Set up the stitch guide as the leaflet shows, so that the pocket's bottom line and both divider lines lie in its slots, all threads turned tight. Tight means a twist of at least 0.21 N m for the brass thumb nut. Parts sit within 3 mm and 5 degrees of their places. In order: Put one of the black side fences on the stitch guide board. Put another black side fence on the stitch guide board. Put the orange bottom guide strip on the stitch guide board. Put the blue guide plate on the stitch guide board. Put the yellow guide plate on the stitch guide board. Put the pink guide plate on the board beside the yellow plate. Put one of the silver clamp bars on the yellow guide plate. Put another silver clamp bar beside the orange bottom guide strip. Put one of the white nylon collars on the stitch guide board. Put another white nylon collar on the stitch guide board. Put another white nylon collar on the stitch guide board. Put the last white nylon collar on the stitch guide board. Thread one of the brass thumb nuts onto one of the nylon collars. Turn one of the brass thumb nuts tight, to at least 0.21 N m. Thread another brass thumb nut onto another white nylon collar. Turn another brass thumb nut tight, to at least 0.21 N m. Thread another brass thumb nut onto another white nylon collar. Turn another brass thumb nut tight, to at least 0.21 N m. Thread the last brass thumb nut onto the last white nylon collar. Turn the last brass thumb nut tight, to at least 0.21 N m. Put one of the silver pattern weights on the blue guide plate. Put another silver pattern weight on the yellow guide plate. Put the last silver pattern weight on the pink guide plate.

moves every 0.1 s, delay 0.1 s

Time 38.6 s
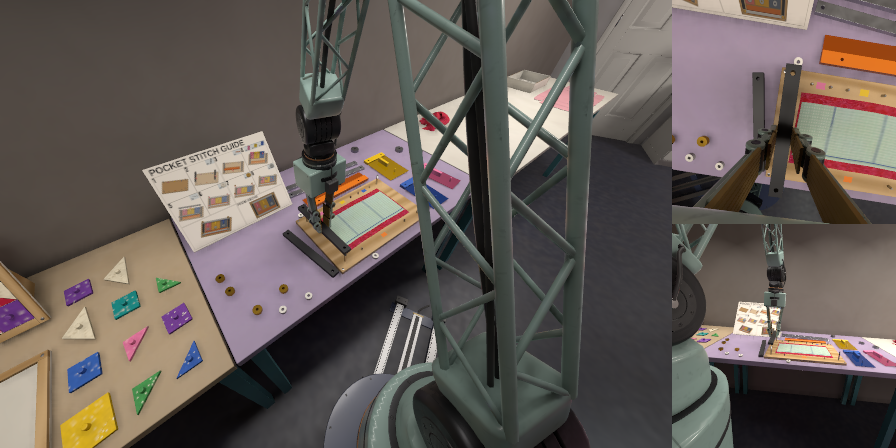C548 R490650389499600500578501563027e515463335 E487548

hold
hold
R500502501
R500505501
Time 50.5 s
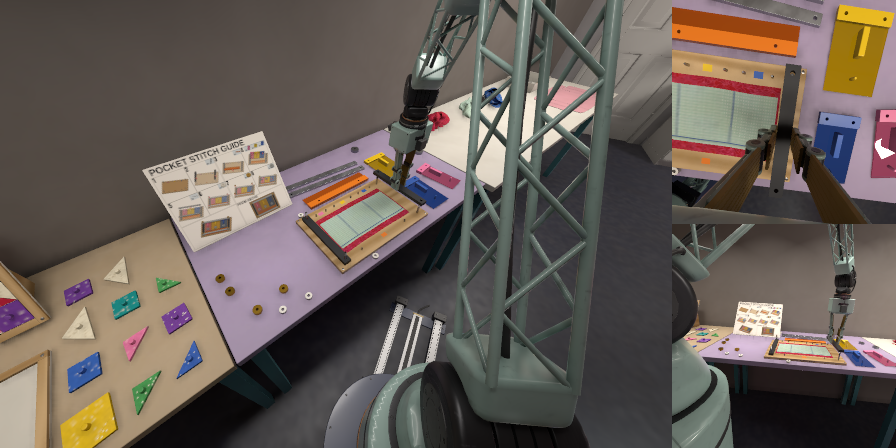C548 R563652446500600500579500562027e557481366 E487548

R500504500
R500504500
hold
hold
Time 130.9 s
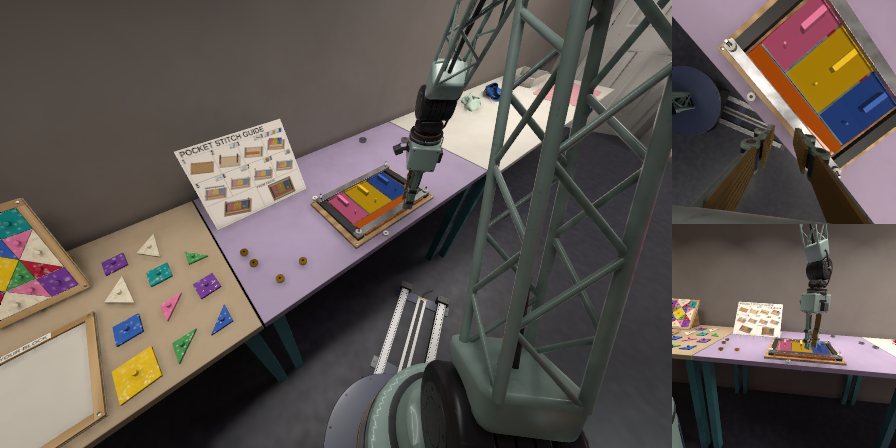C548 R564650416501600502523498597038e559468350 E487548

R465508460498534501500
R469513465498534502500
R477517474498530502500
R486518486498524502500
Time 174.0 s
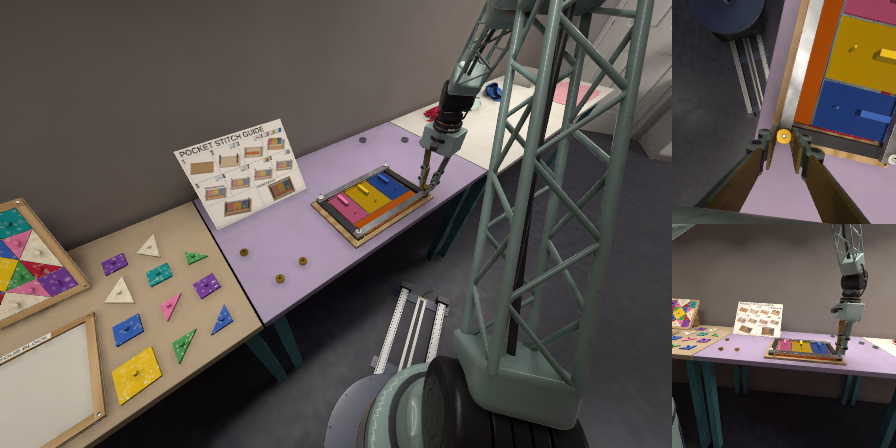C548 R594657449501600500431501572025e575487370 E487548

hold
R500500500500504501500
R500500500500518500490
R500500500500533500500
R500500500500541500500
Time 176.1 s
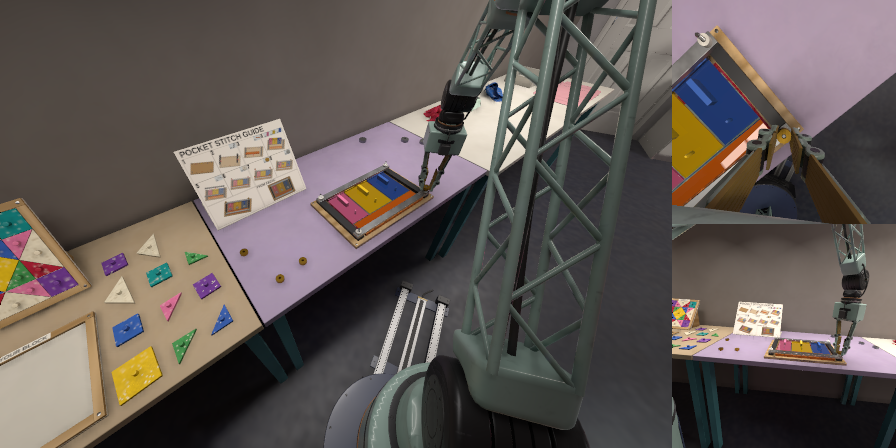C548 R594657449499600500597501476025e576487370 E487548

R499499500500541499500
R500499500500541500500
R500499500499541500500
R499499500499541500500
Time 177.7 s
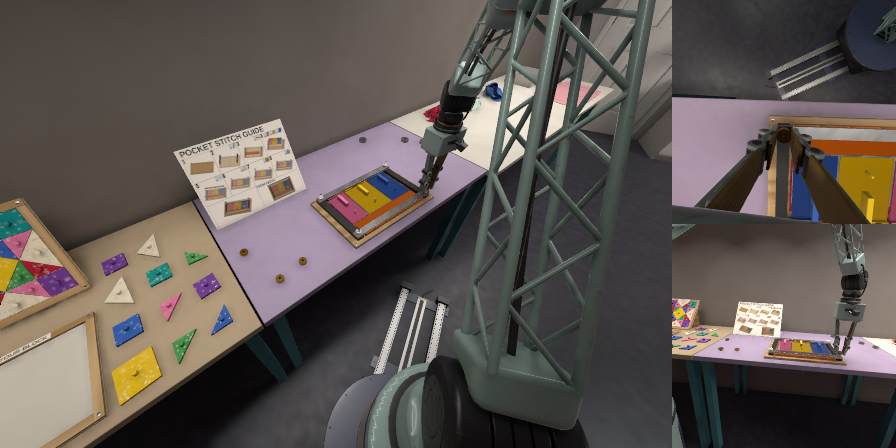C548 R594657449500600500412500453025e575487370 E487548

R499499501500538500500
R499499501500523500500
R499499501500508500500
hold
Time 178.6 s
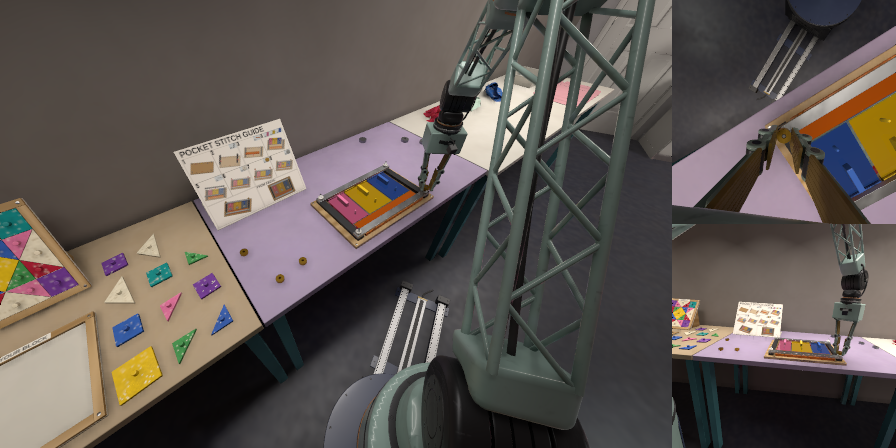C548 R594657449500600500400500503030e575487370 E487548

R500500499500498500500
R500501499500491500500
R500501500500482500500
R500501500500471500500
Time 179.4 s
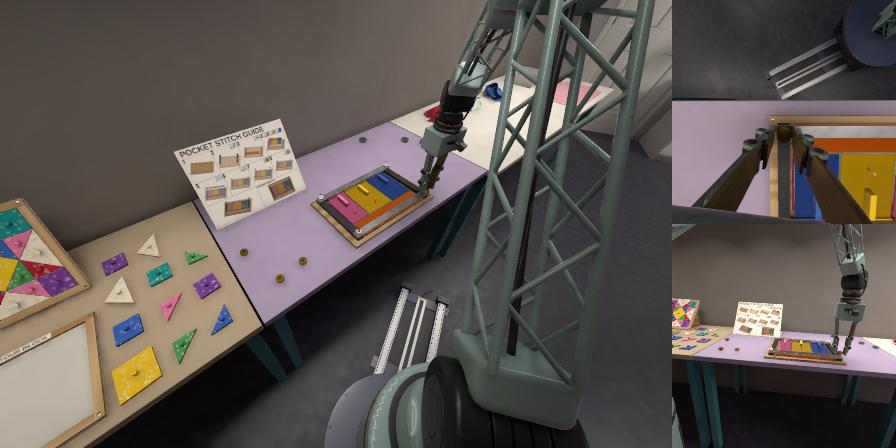C548 R594657449500600500417500444034e575487370 E487548

R500500500500458500500
R500500500500459500500
R500500500500459500500
R500500500500458500500
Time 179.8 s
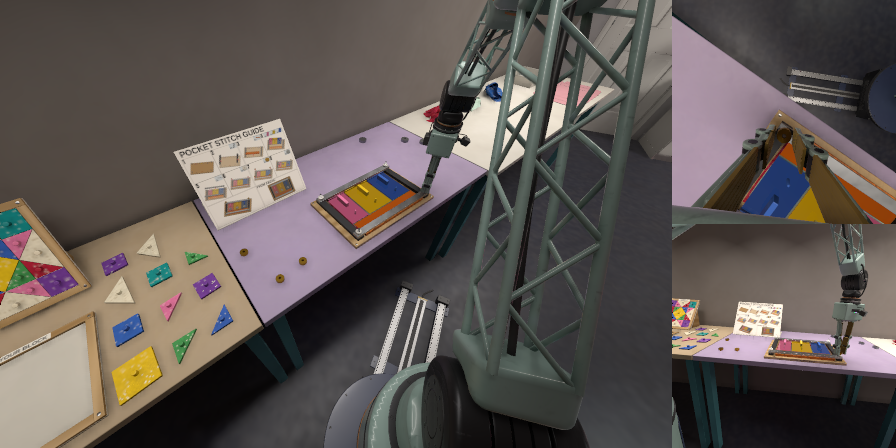C548 R594657449500600500465500406034e575487370 E487548

R500500500500458500500
R500500500499458500500
R500500500499458500500
R500500500500459500500
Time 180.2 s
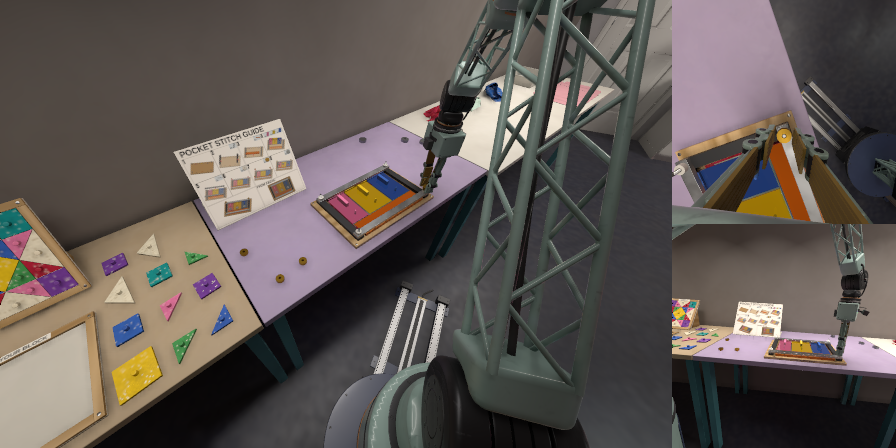C548 R594657449500600500525500403034e575487370 E487548

R500500500500459500500
R500500500500458500500
R500500500500458500500
R500500500500458500500
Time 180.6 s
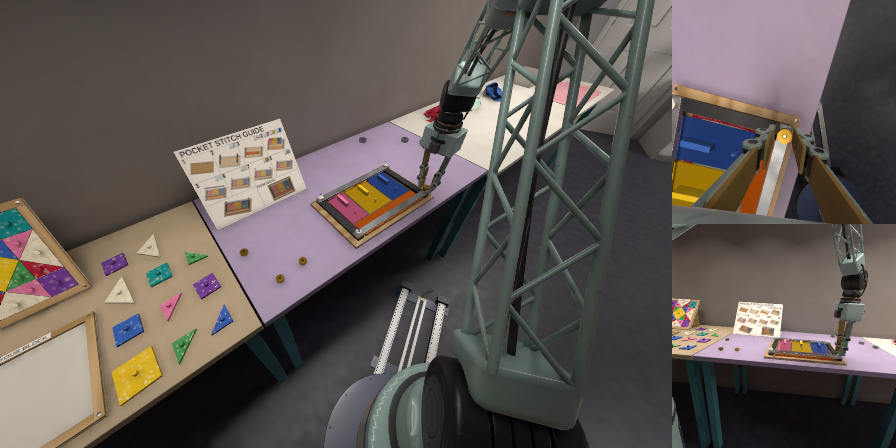C548 R594657449500600500576500435034e575487370 E487548

R500500500500459500500
R500500500500459500500
R500500500500458500500
R500500500500458500500
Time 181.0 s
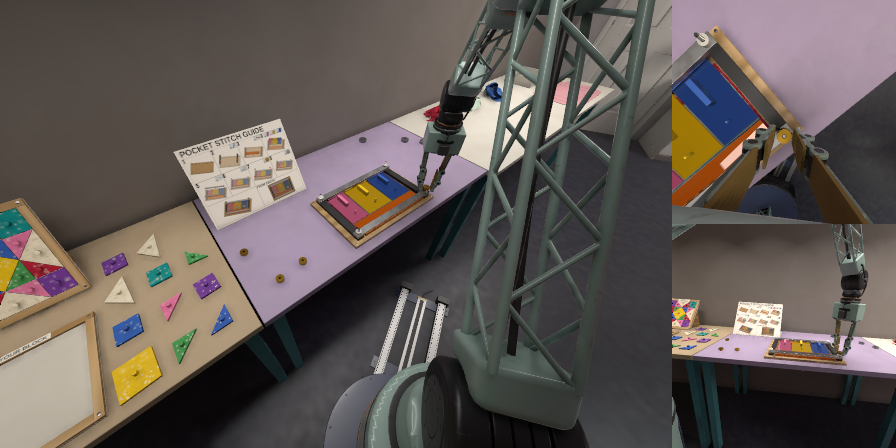C548 R594657449500600500600500491034e575487370 E487548

R500500500499459500500
R500499500500459500500
R500500500500458500500
R500500499500458500500
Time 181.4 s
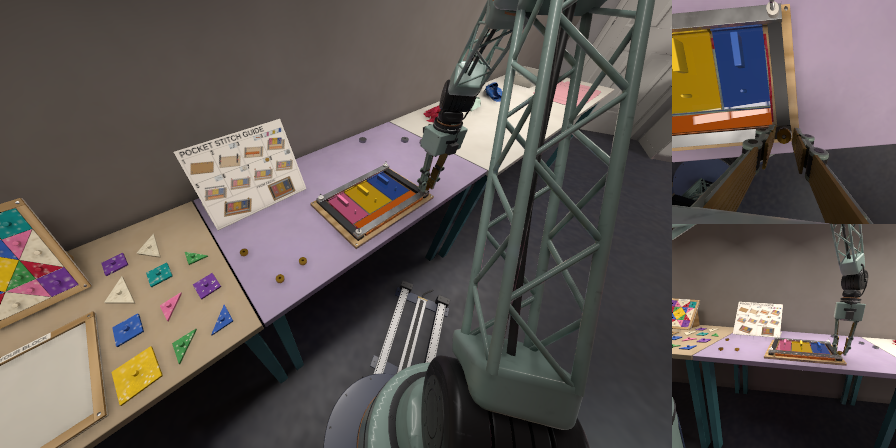C548 R594657449500600500587500549034e575487370 E487548

R500500500500458500500
R500500500500458500500
R500500500500458500500
R500500500500459500500
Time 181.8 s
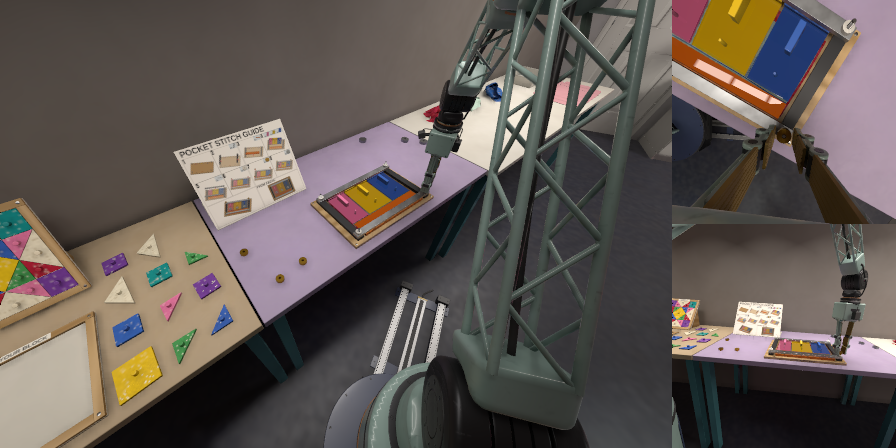C548 R594657449500600500542500591034e575487370 E487548

R500500500500459500500
R500500500499459500500
R500500500499458500500
R500500501500458500500
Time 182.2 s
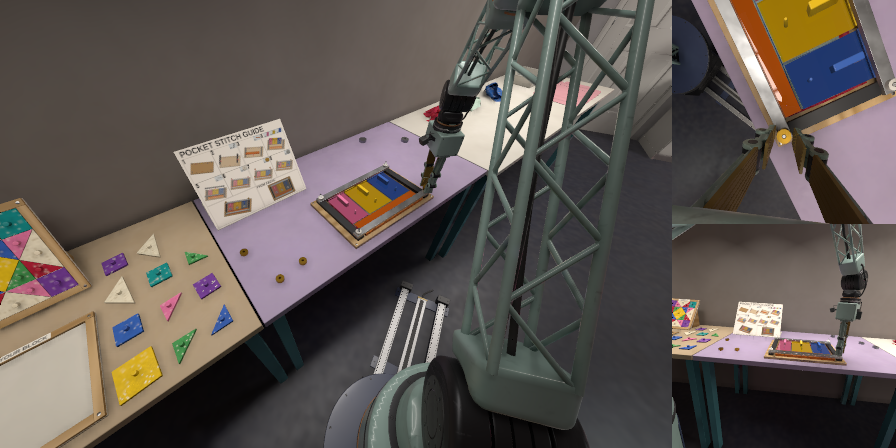C548 R594657449500600499483501599034e575487370 E487548

R500500500500458501500
R500500500500462501485
R500501500500477500500
hold
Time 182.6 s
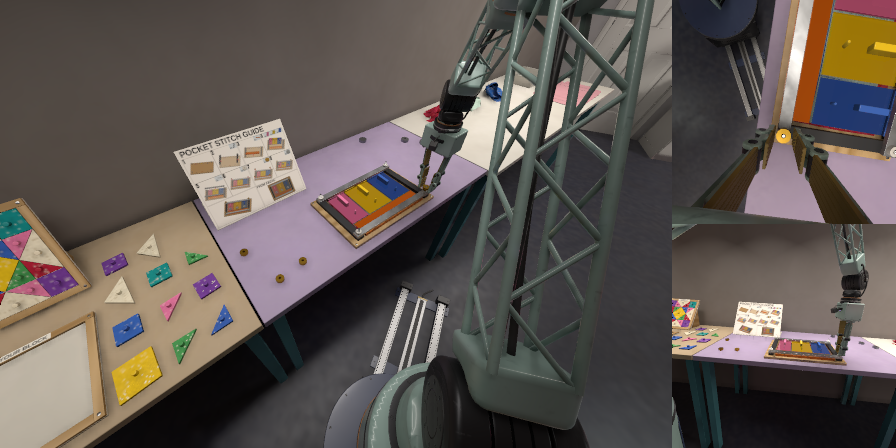C548 R594657449500600499432500574034e575488370 E487548

R500500500
hold
hold
R500500500500504500500
R500500500500518500490
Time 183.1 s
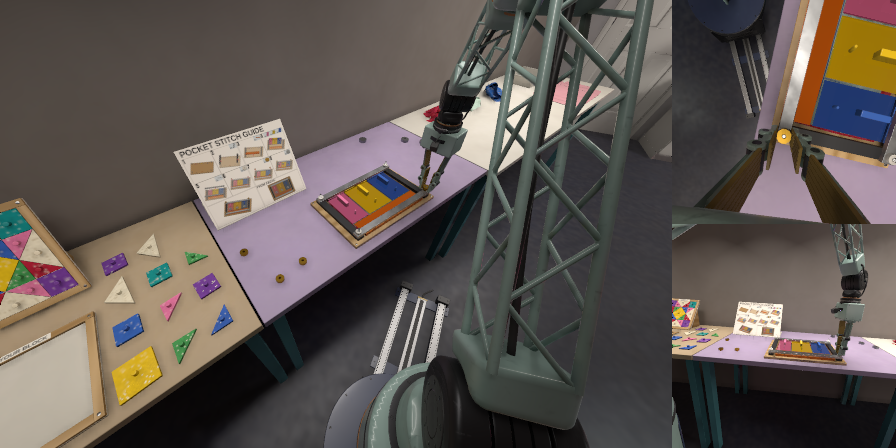C548 R594657449500600499431501572025e575487370 E487548

R500500500500533500500
R500500500500541500500
R500500500500542500500
R500500500500543500500
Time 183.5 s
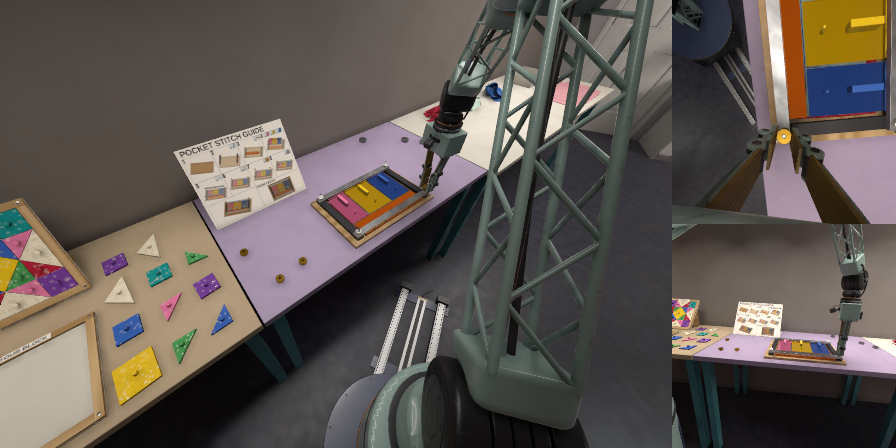C548 R594657449500600499465501594025e575488370 E487548

R500500500500543500500
R500499500500543500500
R500499500500543500500
R500499500500543499500
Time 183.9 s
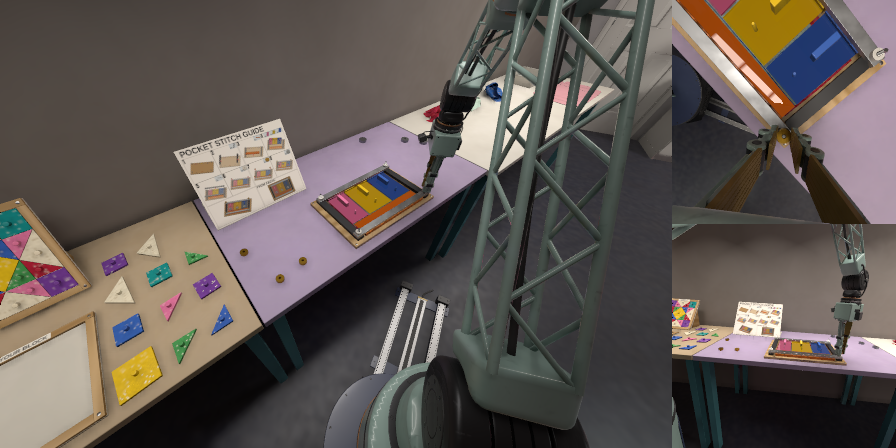C548 R594657449500600499526501596025e576488370 E487548

R500499500500542499500
R500499500500542500500
R500499500500542500500
R500499500500541500500
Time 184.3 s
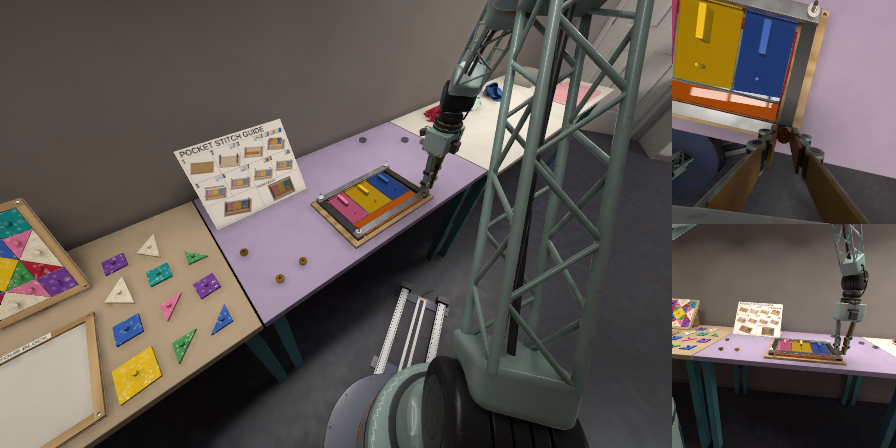C548 R594658449500600499578500563025e575488370 E487548

R500499500500541500500
R500499500500541500500
R500499500500541500500
R500499500500541500500
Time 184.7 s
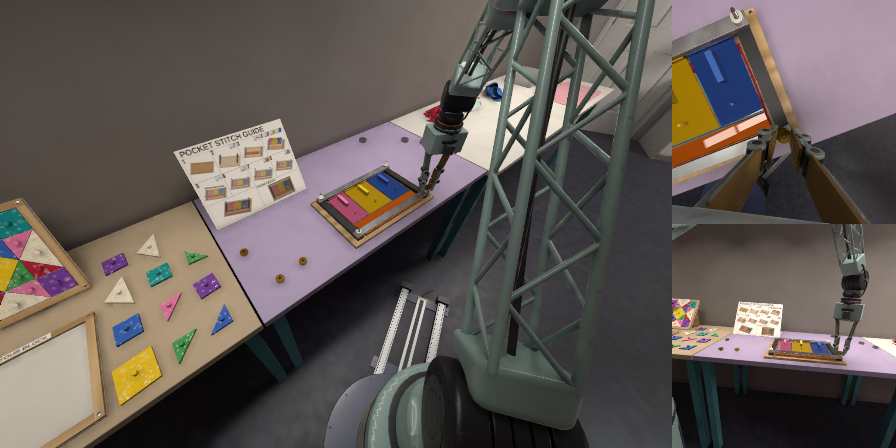C548 R594658449500600500600500508025e576488370 E487548

R499499500500542500500
R499499500500542499500
R499499500500541499500
R500499500500541500500
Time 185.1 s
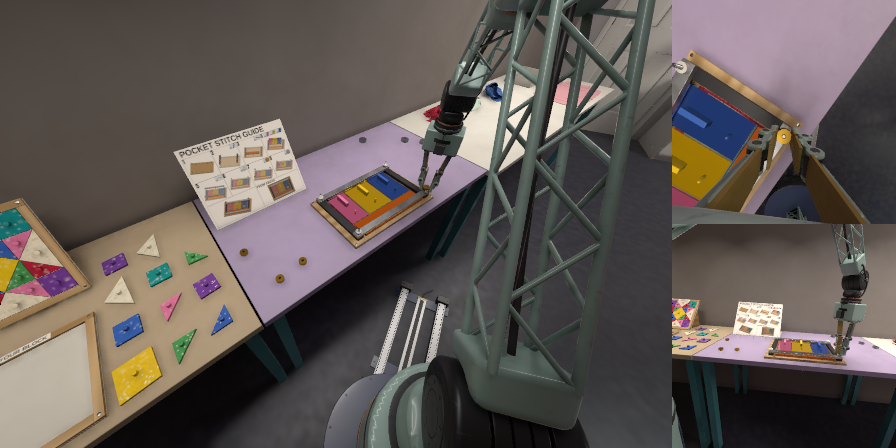C548 R594658449500600500586500449025e576487370 E487548

R500499500500541500500
R499499500500541500500
R499499500500541500500
R499499500500541500500
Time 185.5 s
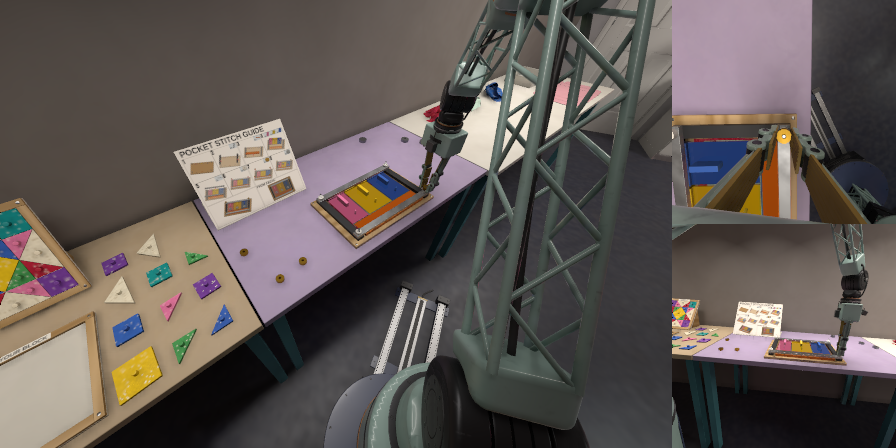C548 R594658449500600500542500409025e576487370 E487548

R499499500500541500500
R499499500500541500500
R499499500500541500500
R499499500500542500500
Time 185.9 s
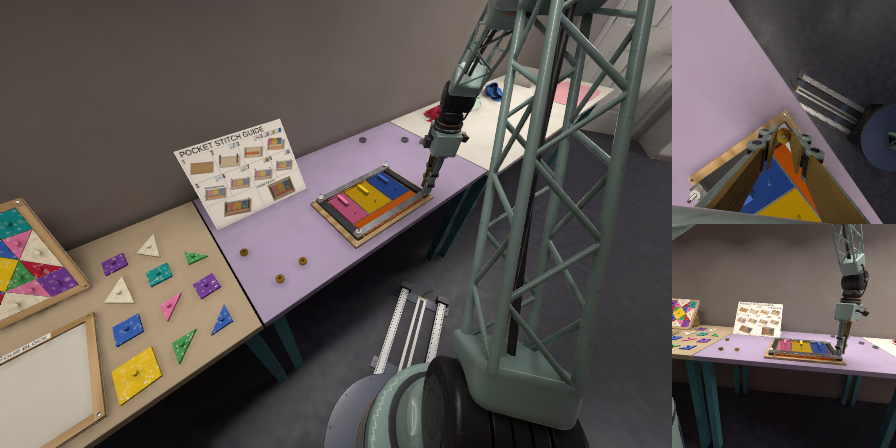C548 R594658449500600500484500401025e575487370 E487548

R499499500500542500500
R499499501500541500500
R499499501500541500500
R499499501500541500500
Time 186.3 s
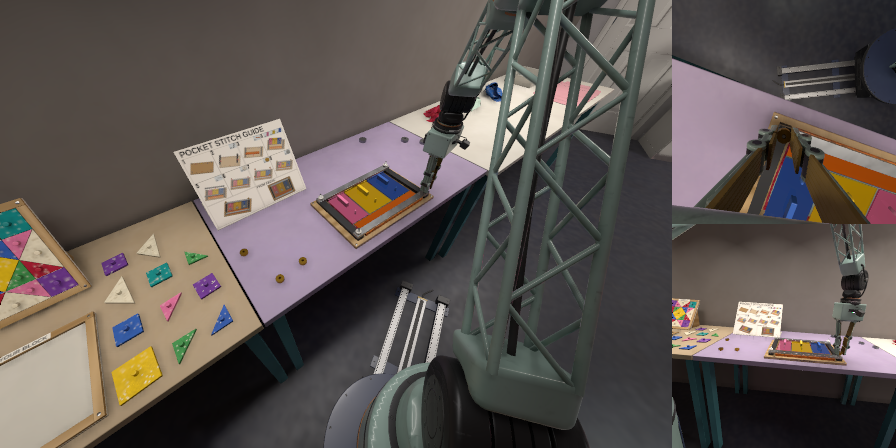C548 R594658449500600500430500428025e575487370 E487548

R499499501500541500500
R499499501500541500500
R499499501500539500500
R500499501500525500500
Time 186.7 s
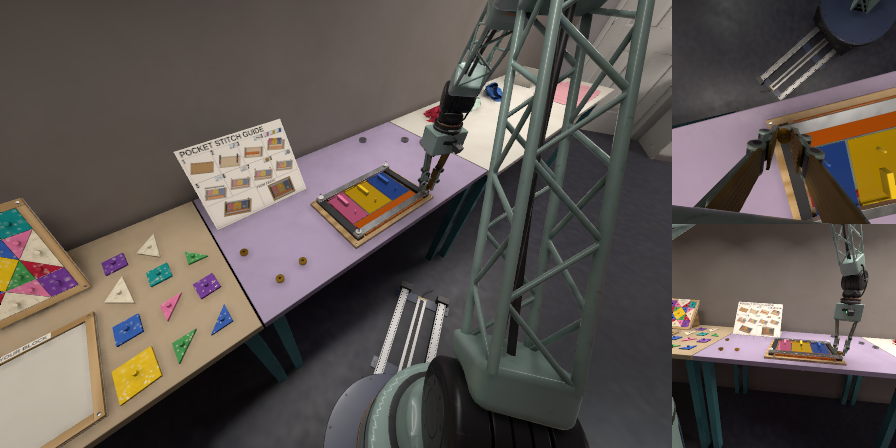C548 R594658449500600500402500480025e575487370 E487548

hold
hold
hold
R499499501500500500510
R499499501500500500509
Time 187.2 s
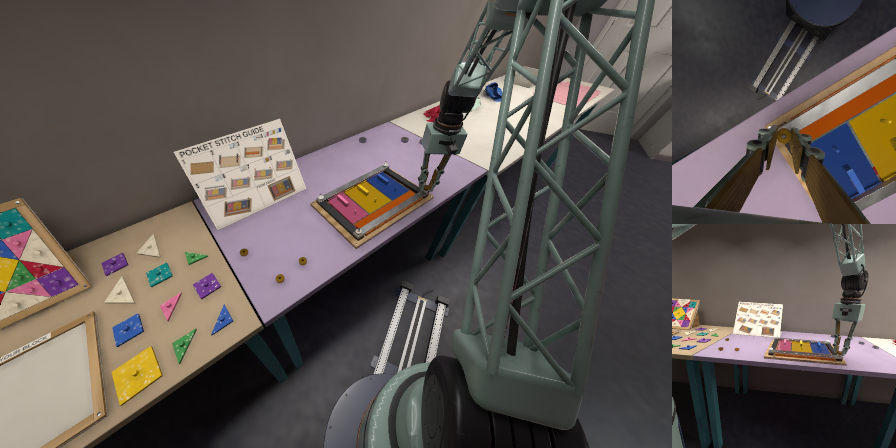C548 R594658449500600500400500502025e576487370 E487548

hold
R500498500
hold
hold
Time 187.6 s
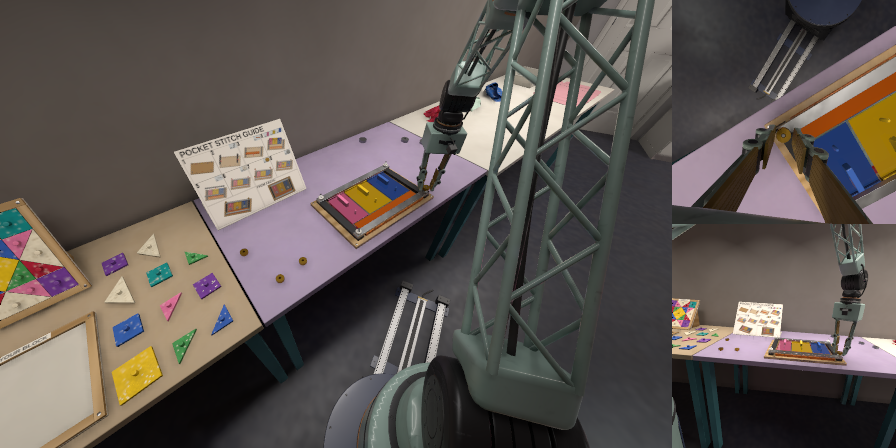C548 R594657449500600500400500503034e575487370 E487548

R500501500500496500500
R500501500500488500500
R500501500500478500500
R500500500500467500500
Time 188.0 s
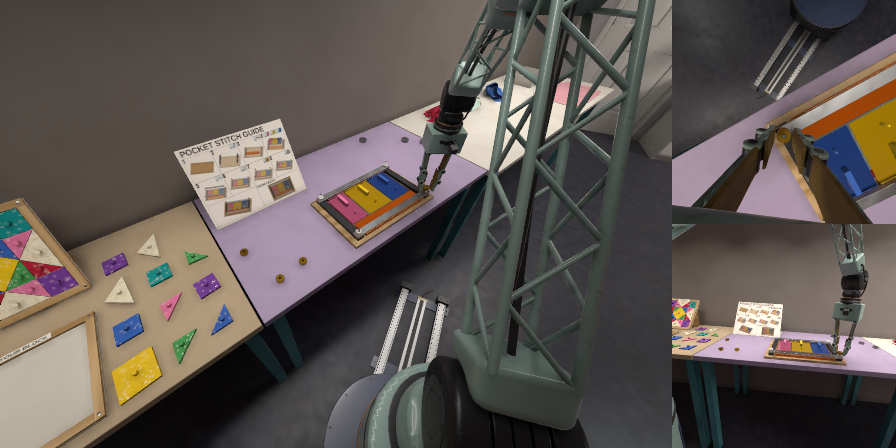C548 R594657449500600500400500495034e575487370 E487548

R500500500500461500500
R500500500500459500500
R500500500500459500500
R500500500500458500500
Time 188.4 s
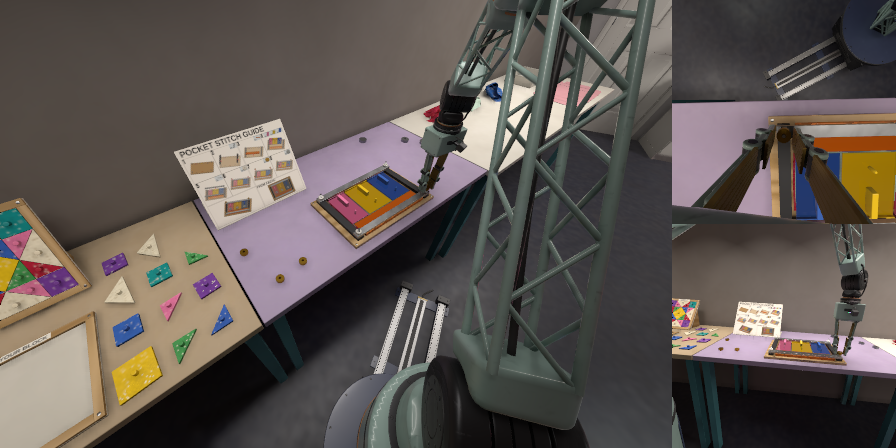C548 R594658449500600500416500445034e575487370 E487548

R500500500500458500500
R500500500500459500500
R500500500500459500500
R500500500500459500500
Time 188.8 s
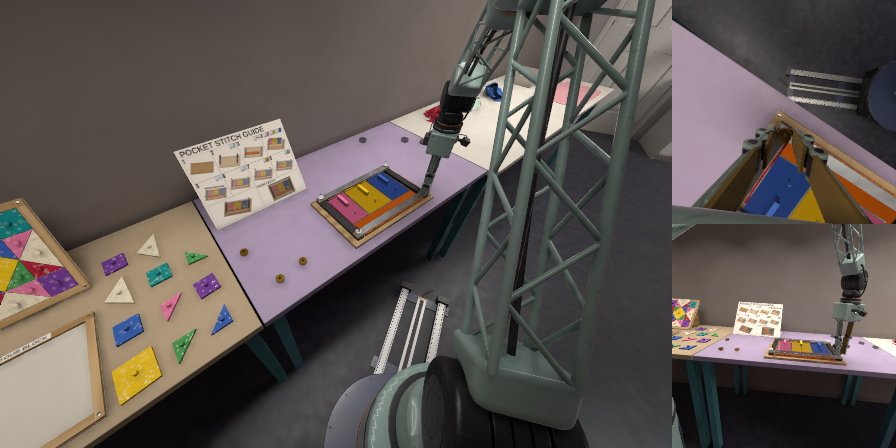C548 R594658449500600500463500407034e575487370 E487548

R500500500500459500500
R500500500500459500500
R500500500500458500500
R500500500499458500500
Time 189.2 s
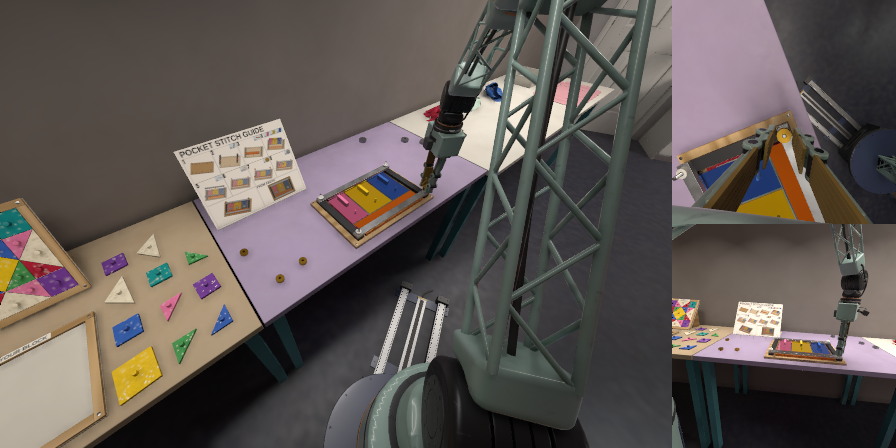C548 R594658449500600500522500402034e575487370 E487548

R500500500499459500500
R500500500500459500500
R500500500500459500500
R500500500500459500500
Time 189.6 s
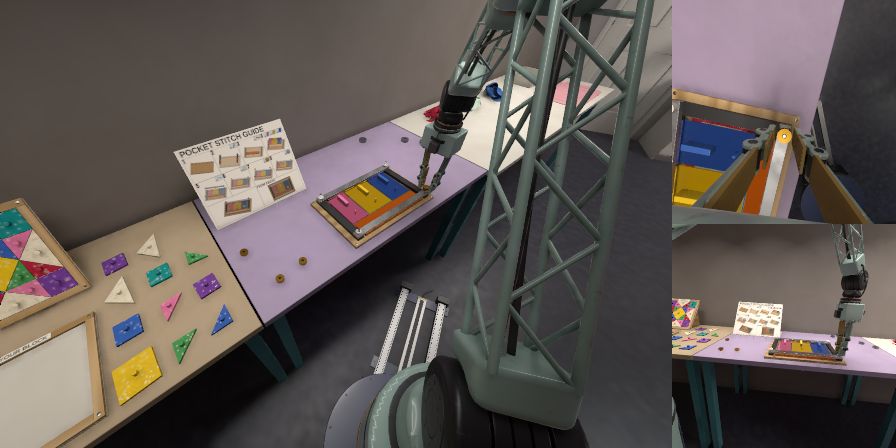C548 R594658449500600500574500432034e575487370 E487548

R500500501500459500500
R500500500500459500500
R500500500500459500500
R500500500500459500500
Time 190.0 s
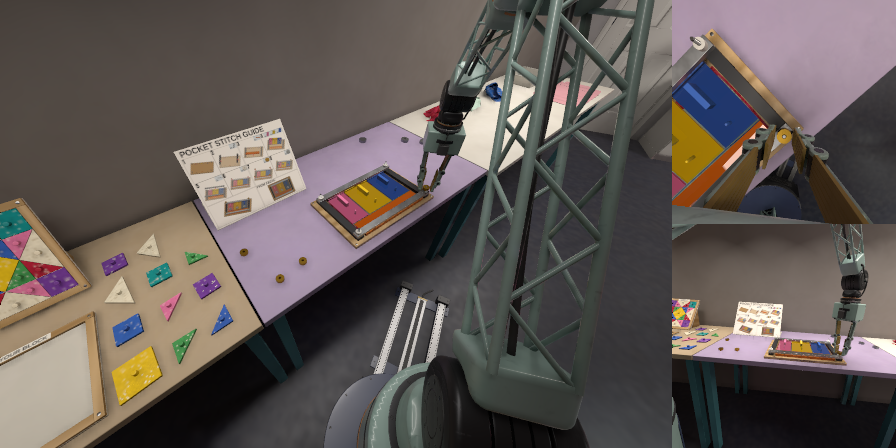C548 R594657449500600500599500486034e575487370 E487548

R500500500500459500500
R500500500500459500500
R500500500500458500500
R500500500500467500485
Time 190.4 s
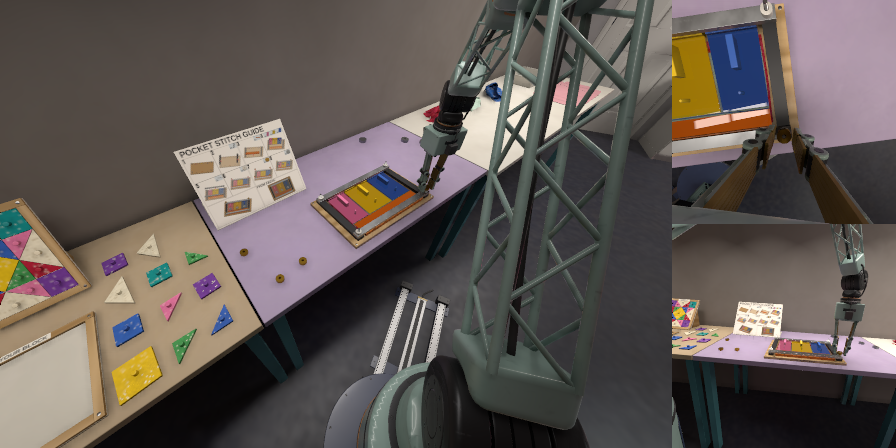C548 R594658449500600500589500545034e575487370 E487548

R500500500500484500500
hold
hold
hold
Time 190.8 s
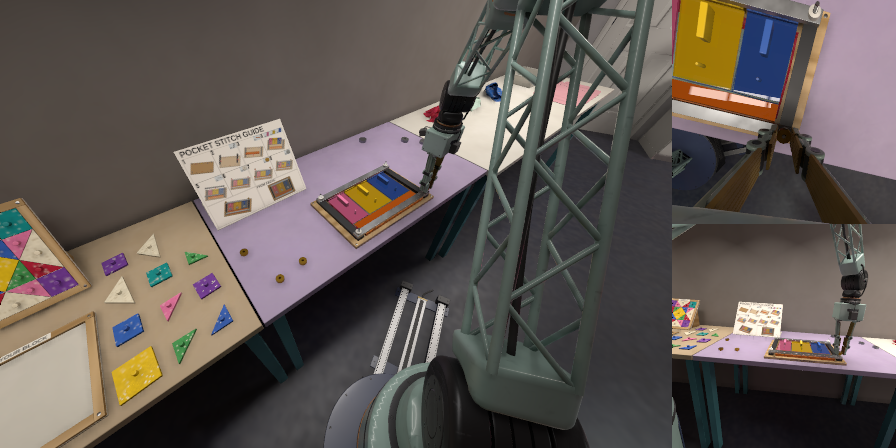C548 R594658449500600500572500569025e575487370 E487548

hold
R500500500500509500490
R500500500500526500500
R500500500500539500500
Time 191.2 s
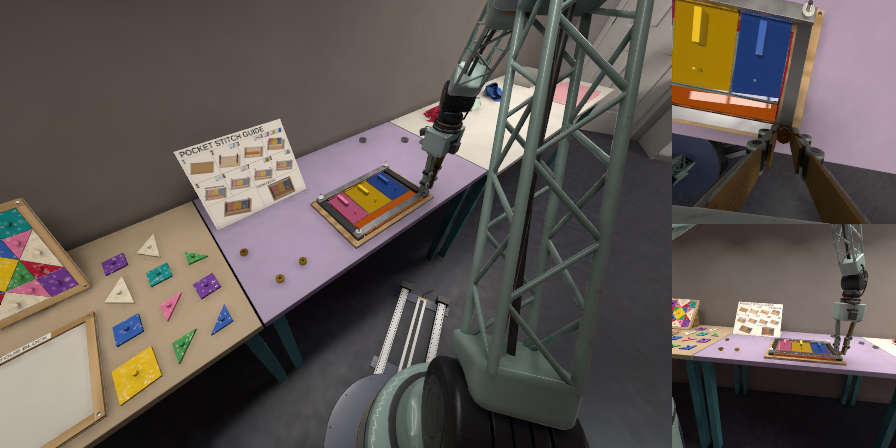C548 R594658449500600500578500562025e575487370 E487548

R500500500500542500500
R500500500500542500500
R500500500500543500500
R500500500500543500500
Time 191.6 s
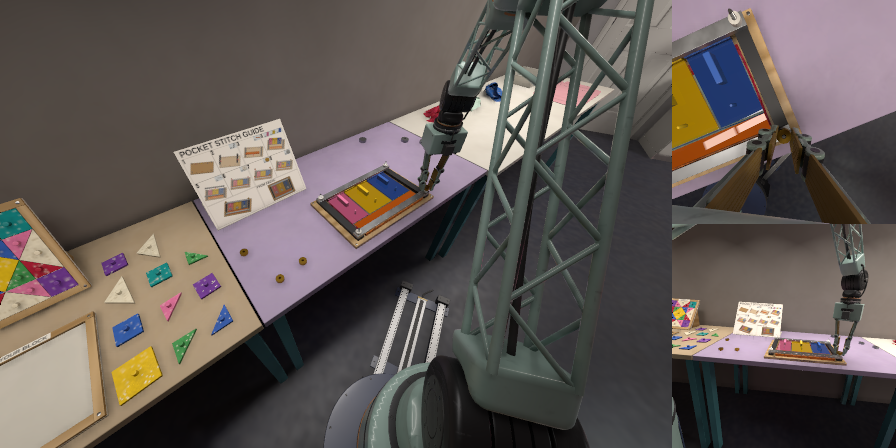C548 R594658449500600500600500505025e575487370 E487548

R500500500500542500500
R499500500500542500500
R499500500500543500500
R499500500500543500500
